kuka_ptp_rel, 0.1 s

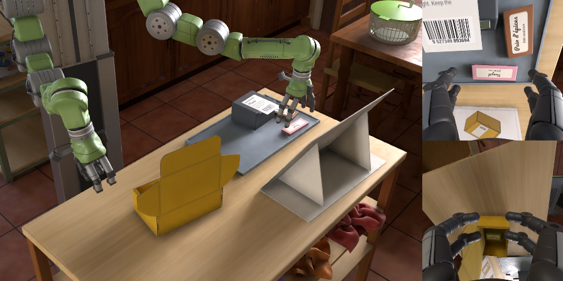R joints 8 10 58 51 72 -151 -120, 591 -226 191, 12 14 -98, -99 2 -12, 40, tips 19 -28 131, 18 28 131, -18 28 131, -18 -28 131. L joints 41 24 42 31 41 -120 -80, 493 554 69, 0 0 -100, -18 98 0, 126, tips 19 71 146, 18 -71 147, -18 -71 147, -18 71 147. Torso joints 745. Base. Camera 1579 -599 1068, -66 48 -59, 57 82 3

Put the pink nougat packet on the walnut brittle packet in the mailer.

L: PTP_REL {A1 0.00, A2 0.79, A3 -1.84, A4 -0.39, A5 -0.97, A6 1.82, A7 -1.22}
L: GRIP(126.1)
